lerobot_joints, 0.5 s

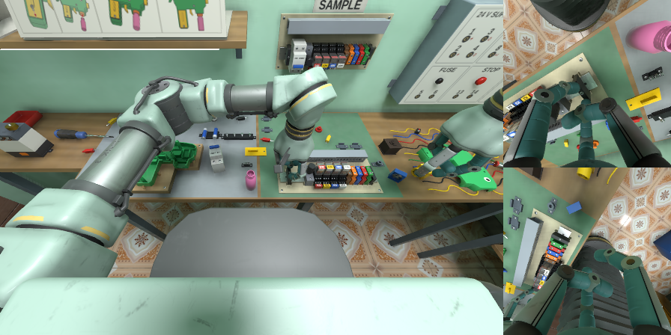R joints 123 81 -103 126 -121 129 0, 326 -400 149, 0 0 -100, -100 0 0, 30, tips 0 27 106, 18 11 146, -18 10 146. L joints 85 -2 -82 99 -137 123 148, 388 -105 53, 1 0 -100, 0 100 0, 30, tips 0 -27 106, 18 -11 148, -17 -12 148. Torso joints 250. Base. Head 0 55. Camera 96 -2 475, 58 0 -82, 0 -100 0
{"right_j1.pos": 123.1, "right_j2.pos": 80.9, "right_j3.pos": -102.9, "right_j4.pos": 126.0, "right_j5.pos": -120.7, "right_j6.pos": 129.2, "right_j7.pos": -0.1, "right_grip.pos": 21, "right_thumb_x.pos": 0.0, "right_thumb_y.pos": 27.0, "right_thumb_z.pos": 105.7, "right_index_x.pos": 18.4, "right_index_y.pos": 10.6, "right_index_z.pos": 146.5, "right_middle_x.pos": -17.9, "right_middle_y.pos": 10.0, "right_middle_z.pos": 146.4, "left_j1.pos": 85.1, "left_j2.pos": -2.1, "left_j3.pos": -81.6, "left_j4.pos": 99.0, "left_j5.pos": -136.8, "left_j6.pos": 122.9, "left_j7.pos": 147.6, "left_grip.pos": 21, "left_thumb_x.pos": 0.0, "left_thumb_y.pos": -27.0, "left_thumb_z.pos": 106.3, "left_index_x.pos": 18.1, "left_index_y.pos": -11.2, "left_index_z.pos": 147.5, "left_middle_x.pos": -16.9, "left_middle_y.pos": -12.0, "left_middle_z.pos": 147.8, "t1.pos": 250.0, "forward.pos": 0.0, "left.pos": 0.0, "turn_left.pos": 0.0, "pan.pos": 0.0, "tilt.pos": 54.6}

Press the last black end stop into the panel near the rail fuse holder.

{"right_j1.pos": 123.2, "right_j2.pos": 80.9, "right_j3.pos": -102.8, "right_j4.pos": 126.2, "right_j5.pos": -120.7, "right_j6.pos": 129.4, "right_j7.pos": 0.0, "right_grip.pos": 21, "right_thumb_x.pos": 0.0, "right_thumb_y.pos": 26.9, "right_thumb_z.pos": 104.9, "right_index_x.pos": 18.9, "right_index_y.pos": 10.2, "right_index_z.pos": 146.5, "right_middle_x.pos": -18.0, "right_middle_y.pos": 9.9, "right_middle_z.pos": 146.9, "left_j1.pos": 85.2, "left_j2.pos": -2.0, "left_j3.pos": -81.5, "left_j4.pos": 99.6, "left_j5.pos": -136.8, "left_j6.pos": 123.1, "left_j7.pos": 148.0, "left_grip.pos": 22, "left_thumb_x.pos": 0.0, "left_thumb_y.pos": -27.8, "left_thumb_z.pos": 105.4, "left_index_x.pos": 18.3, "left_index_y.pos": -8.6, "left_index_z.pos": 143.7, "left_middle_x.pos": -20.9, "left_middle_y.pos": -9.3, "left_middle_z.pos": 145.4, "t1.pos": 250.1, "forward.pos": 0.1, "left.pos": -0.1, "turn_left.pos": 0.0, "pan.pos": -0.1, "tilt.pos": 54.6}
